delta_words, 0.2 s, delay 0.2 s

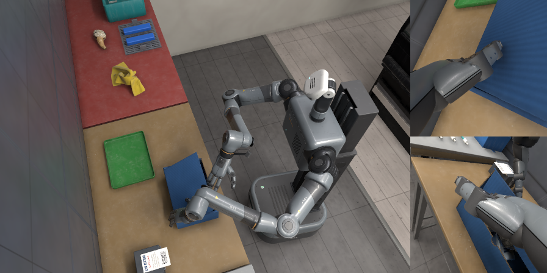R 57 1404 702, 8 100 -2, -61 4 -79, 50, tips 94 75 65, 33 142 98, 6 142 110, -19 117 116. L -95 1429 509, 26 96 -11, 91 -29 -30, 49, tips 93 -75 66, 33 -139 101, 6 -142 111, -20 -126 113. Base. Camera 2343, -2 83 56, 100 2 0

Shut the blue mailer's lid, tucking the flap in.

R right 9 down 20 away 3 tipaway 0 open 1t500500500i500501499m500502500r500500500 L right 1 down 15 tipnear 4 cw 1 tipleft 10 open 1t497498497i500498497m500500500r500500500 B500500500
